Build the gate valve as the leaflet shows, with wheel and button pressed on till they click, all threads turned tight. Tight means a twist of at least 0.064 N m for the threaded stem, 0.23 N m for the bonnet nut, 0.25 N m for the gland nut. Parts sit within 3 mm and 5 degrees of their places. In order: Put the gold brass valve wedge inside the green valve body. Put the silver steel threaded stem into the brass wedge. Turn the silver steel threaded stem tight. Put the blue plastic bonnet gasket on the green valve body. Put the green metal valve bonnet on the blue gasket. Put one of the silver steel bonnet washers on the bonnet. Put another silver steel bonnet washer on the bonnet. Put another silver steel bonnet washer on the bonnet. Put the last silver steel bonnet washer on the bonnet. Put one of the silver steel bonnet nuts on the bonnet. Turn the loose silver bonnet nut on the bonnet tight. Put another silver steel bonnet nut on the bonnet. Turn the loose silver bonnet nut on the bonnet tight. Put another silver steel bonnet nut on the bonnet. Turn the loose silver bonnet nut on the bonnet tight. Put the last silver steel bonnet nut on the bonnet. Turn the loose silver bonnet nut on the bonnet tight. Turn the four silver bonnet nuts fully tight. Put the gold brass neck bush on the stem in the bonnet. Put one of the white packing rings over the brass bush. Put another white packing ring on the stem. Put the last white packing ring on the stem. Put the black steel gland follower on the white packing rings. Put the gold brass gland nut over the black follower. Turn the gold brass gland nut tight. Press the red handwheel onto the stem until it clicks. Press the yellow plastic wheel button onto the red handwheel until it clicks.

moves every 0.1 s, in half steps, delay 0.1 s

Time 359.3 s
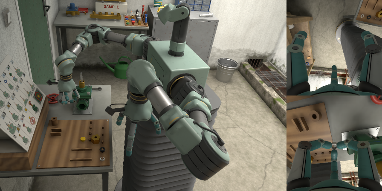C535 R419707531499600500549501587015t500484633i514508633m486508632e448633594 L508648407500600500427500568142t500582647i571459647m429459647e549611355

R534404577501466497500t500507496
R534404577501464497500
R534404577502464499500
R534406577500466500500
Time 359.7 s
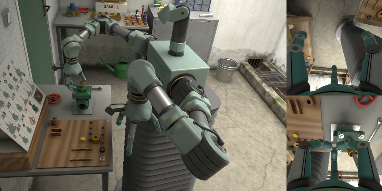C535 R425690545500600500529500596015t500484633i514507633m486508632e458624607 L507648407500600500427500568142t500582647i571459647m429459647e549611355

R531414572500466500500
R527426565500468500500
R523460549502474499500
R516494532502484499500t500506496i493495495m507495495
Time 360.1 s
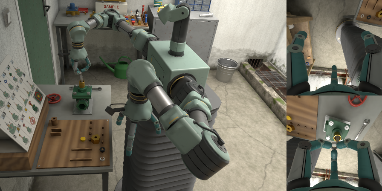C535 R429678555499600499512501599015t500484633i514507633m486508632e466621615 L508648407500600500427500568142t500582647i571459647m429459647e549611355

R510510517t500505497i494496497m506496496
hold
Ri495496496
hold
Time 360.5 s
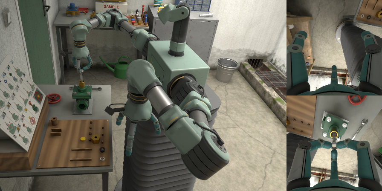C535 R431679559500600500507500600015t500484633i514507633m486508632e470621618 L507648407500600500427500568142t500582647i571459647m429459647e549611355

hold
hold
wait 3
R502498499
hold
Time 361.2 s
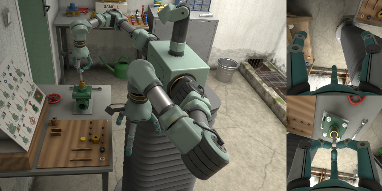C535 R431679559500600500507500600015t500484633i514507633m486508632e469621618 L507648407500600500427500568142t500582647i571459647m429459647e549611355

R502502499
R502506499
R503510501
R503512501
R503512501
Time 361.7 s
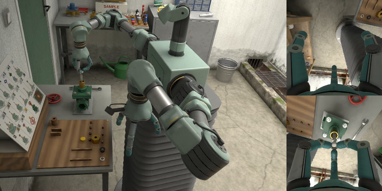C535 R431680558500600500507500600015t500484633i514507633m486508632e469622618 L507648407500600500427500568142t500582647i571459647m429459647e549611355

R503512501
R503512501
hold
R503504501i494496496m506495496
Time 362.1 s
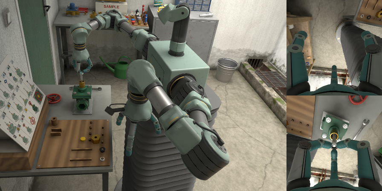C535 R431683558500600500507500600015t500484633i514507633m486508632e469623618 L507648407500600500427500568142t500582647i571459647m429459647e549611355

hold
hold
hold
R504516500
R504534500
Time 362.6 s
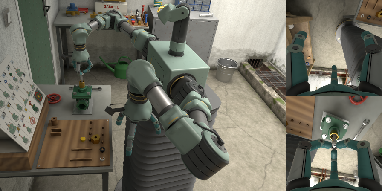C535 R431684558500600500507500600015t500484633i514507633m486507633e469623618 L507648407500600500427500568142t500582647i571459647m429459647e549611355

R503548501
R503550501
R503542501t500506496i492496495m506496495
R503530501t500507495i491495494m507495494
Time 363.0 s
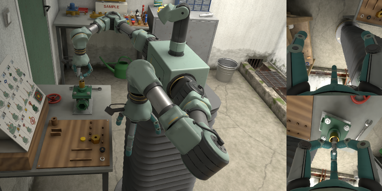C535 R431691558500600500507500600015t500484633i514507633m486507632e469626618 L507648407500600500427500568142t500582647i571459647m429459647e549611355

R504516500
Rm508495494
hold
hold
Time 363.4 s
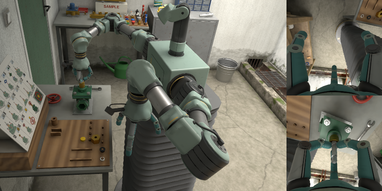C535 R431695558500600500507500600015t500484633i515507633m486507632e468627618 L507648407500600500427500568142t500582647i571459647m429459647e549611355

Rt500506497i493496496m506496496
R503498501t500502499i497499499m502499499
Rt500499500i501500500m499500500
Rt500498500i502501500m498501500
Rt500496500i503502500m496502500
Rt500496500i503502500
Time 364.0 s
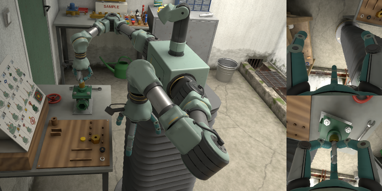C535 R431695558500600500507500600016t500483633i515507633m486507632e468627618 L507648407500600500427500568142t500582647i571459647m429459647e549611355

Ri502502500m498502500
hold
R502492499i500501500m500501500
R503462501
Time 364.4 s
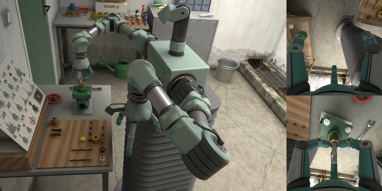C535 R431695558500600500507500600024t500480633i518509633m483509632e468627618 L507648407500600500427500568142t500582647i571459647m429459647e549611355

R503428498t500497499i502502499m497502500
R508402486e494460490
R516406468t500498500i502502500e485456481
R528450436500498500500e466464464
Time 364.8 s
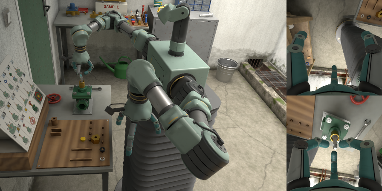C535 R431683557499600500507500600028t500477632i519511632m481511632e469624618 L507648407500600500427500568142t500582647i571459647m429459647e549611355

R538502409e446490450
R545540392501496497500e431504435
R547550388499496498500
R547552388499496498500
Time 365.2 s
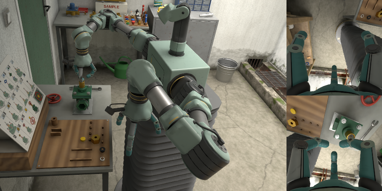C535 R438685539500600500505500600030t500477633i520511633m480511632e458621606 L507648407500600500427500568142t500582647i571459647m429459647e549611355

R549552387498496501500
R549550387498496501500
R549550387498496501500
R549550387500496500500
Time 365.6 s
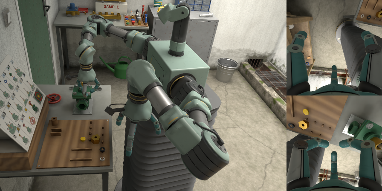C535 R447694518500600500503500600030t500477633i520511633m480511632e445625588 L507648406500600500427500568142t500582647i571459647m429459647e549611355

R547552388500496500500
R547552388498496501500
R548550390497496499500
R548550390497496499500
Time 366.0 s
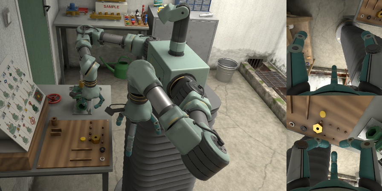C535 R454703500500600500501500600030t500477633i520511633m480511632e438631570 L507648406500600500427500568142t500582647i571459647m429459647e549611355

R548550390
R545550389498496501500
R545550389498496501500
R546550391500496500500
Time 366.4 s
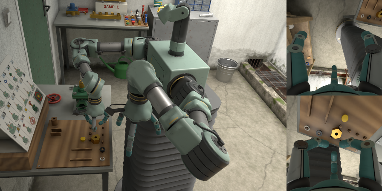C535 R462712480500600500498500600030t500477633i520511633m480511632e435640547 L508648406500600500427500568142t500582647i571459647m429459647e549611355

R547550393500496500500
R543550402498496501500
R537550415498496501500
R525550442
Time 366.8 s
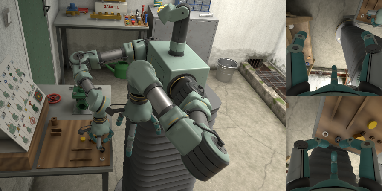C535 R471723459500600500496500600030t500477633i520511633m480511632e441650521 L508648406500600500427500568142t500582647i571459647m429459647e549611355

R515548466498498501500
R507534489
hold
hold
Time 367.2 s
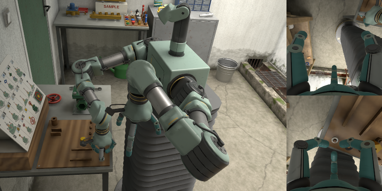C535 R473730455500600500495500600030t500477633i520511633m480511632e443655516 L508648406500600500427500568142t500582647i571459647m429459647e549611355

hold
hold
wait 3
R500498504
hold
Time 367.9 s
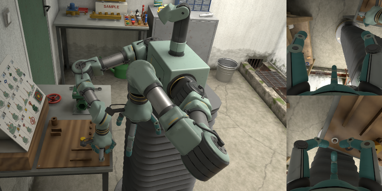C535 R473730455500600500495500600030t500477633i520511633m480511632e443655516 L508648406500600500427500568142t500582647i571459647m429459647e549611355

hold
R501496502
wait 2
R502524503
R503548505
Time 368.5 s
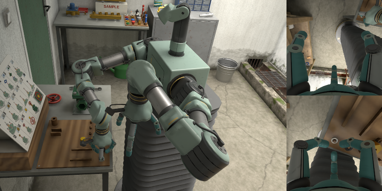C535 R473730455500600500495500600030t500477633i520511633m480511632e443655517 L508648406500600500427500568142t500582647i571459647m429459647e549611355

R503552505
R502534503
R501516502
hold
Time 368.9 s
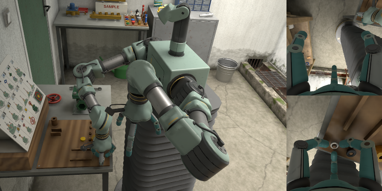C535 R473738455500600500495500600030t500477633i520511633m480511632e445660517 L508648406500600500427500568142t500582647i571459647m429459647e549611355

hold
Rt500505500i496498500m504498500
Rt500506500i496497500
Rt500506500i496497500m504498500
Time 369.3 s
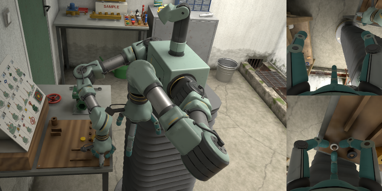C535 R473739455500600500495500600026t500479633i518511633m481510633e445660517 L508648406500600500427500568142t500582647i571459647m429459647e549611355

Rt500504500i495497500m504498500
Rt500504500i495498500m504498500
Ri495498500m504498500
Rt500500498i498499498m502499498
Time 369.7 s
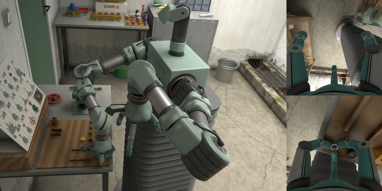C535 R473738455500600500495500600018t500484633i515508633m485509633e445660517 L508648406500600500427500568142t500582647i571459647m429459647e549611355

Rt500502497i495497496m505497496
hold
R501492502t500504498m505497497
R501482502i495497497m506497497
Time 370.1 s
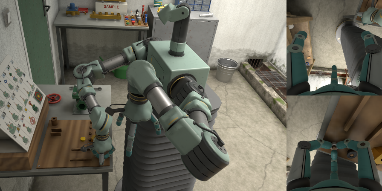C535 R473738455500600500495500600016t500484632i513507632m486508632e445660517 L508648406500600500427500568142t500582647i571459647m429459647e549611355

R501464502t500505498i494497497
R502452503i493496496m507496496
R502460503t500506497i492496495m507495495
R502476503i491495494m508494494
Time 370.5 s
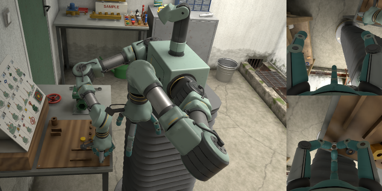C535 R473732455500600500495500600015t500484633i513507633m486508632e443656517 L508648406500600500427500568142t500582647i571459647m429459647e549611355

hold
hold
R501498502
R498496505
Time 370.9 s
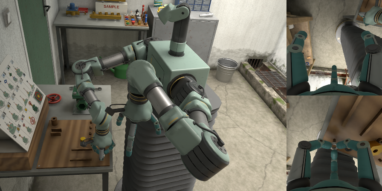C535 R473731455500600500495500600015t500484633i513507633m486508632e443655517 L508648406500600500427500568142t500582647i571459647m429459647e549611355

R489482529
R476466559500498500500
R467450588
R462444604
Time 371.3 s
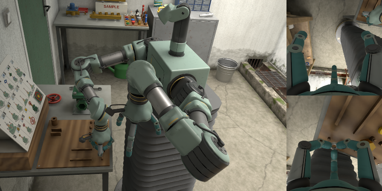C535 R470728461500600500494500600015t500484633i513507633m486508632e441653521 L508648406500600500427500568142t500582647i571459647m429459647e549611355

R458440609
R458440609500498500500
R458440609t500507495
R460440608502498499500
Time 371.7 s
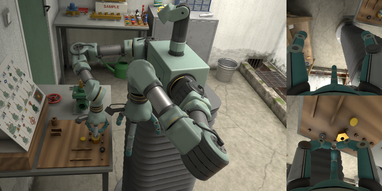C535 R462717480500600499493501600015t500484633i513507633m486508632e436644541 L507648406500600500427500568142t500582647i571459647m429459647e549611355

R458440609
R458440609502498499500
R458440609
R458440609
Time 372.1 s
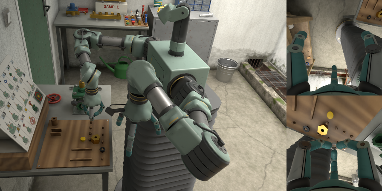C535 R454705502500600500492500600015t500484633i513507633m486508632e438632569 L508648406500600500427500568142t500582647i571459647m429459647e549611355

R458440609500498500500
R458440609
R460440608
R460440608
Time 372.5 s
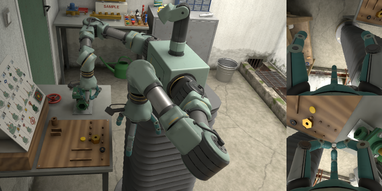C535 R447696518500600499491501600015t500484633i513507633m486508632e444625585 L508648406500600500427500568142t500582647i571459647m429459647e549611355

R457440607502498499500
R457440607
R459440606
R461440605501498502500
